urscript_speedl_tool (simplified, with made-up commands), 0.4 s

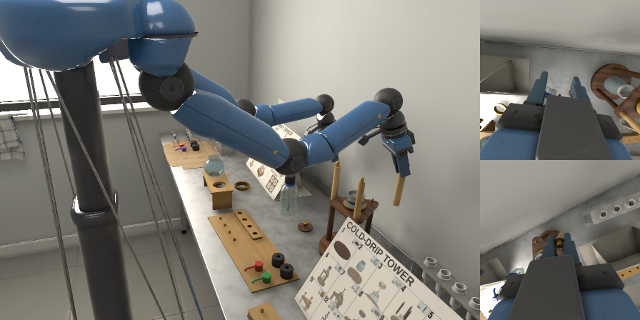R 486 452 982, 37 93 3, 4 1 -100, 19. L 374 564 1357, 25 97 7, 21 1 -98, 48. Base. Camera 824, 0 40 92, 100 -1 0

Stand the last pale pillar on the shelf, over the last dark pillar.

right: speedl(in_tool([-0.050, -0.221, 0.040, 0.16, 0.00, -0.48]), a=5)
right: rq_move(255)
left: speedl(in_tool([0.000, 0.000, 0.000, 0.00, 0.00, 0.00]), a=5)
left: rq_move(125)
set_base([0.000, 0.000, 0.000])
